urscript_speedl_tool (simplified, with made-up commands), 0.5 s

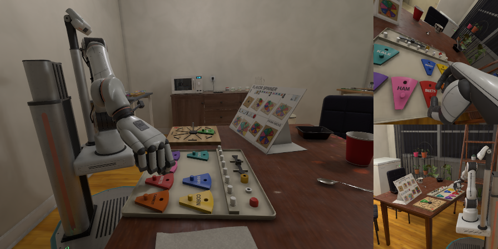R -117 298 512, 0 100 2, 86 1 -52, 11, tips 24 43 155, 25 90 156, 9 61 105, -14 57 94, -30 56 84. Base. Camera 336, -1 26 96, 100 4 0

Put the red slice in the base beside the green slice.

speedl(in_tool([-0.004, 0.001, 0.005, -0.01, 0.01, 0.00]), a=5)
rq_move(234)
set_thumb([0.000, 0.000, 0.000])
set_index([0.000, 0.000, 0.000])
set_middle([0.000, 0.000, 0.000])
set_ring([0.000, 0.000, 0.000])
set_little([0.000, 0.000, 0.000])
set_base([0.000, 0.000, 0.000])
